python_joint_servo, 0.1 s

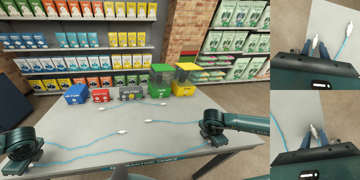R joints 101 83 -129 128 -123 87 -39, 303 -433 17, -1 -42 -91, -100 1 0, 30. L joints 100 79 -128 127 58 -87 143, 313 422 15, 0 43 -90, 100 -2 -1, 30. Torso joints 402. Base. Camera 117 -11 499, 82 -11 -56, -13 -99 0
right.servo_j([1.769, 1.456, -2.248, 2.228, -2.144, 1.512, -0.678])
right.gripper.move(0.030)
left.servo_j([1.743, 1.382, -2.233, 2.213, 1.010, -1.514, 2.494])
left.gripper.move(0.030)
torso.move(0.402)
base.move(0.000, 0.000, 0.000)

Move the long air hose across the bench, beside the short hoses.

right.servo_j([1.779, 1.470, -2.237, 2.246, -2.138, 1.532, -0.685])
left.servo_j([1.757, 1.365, -2.214, 2.235, 1.035, -1.545, 2.505])
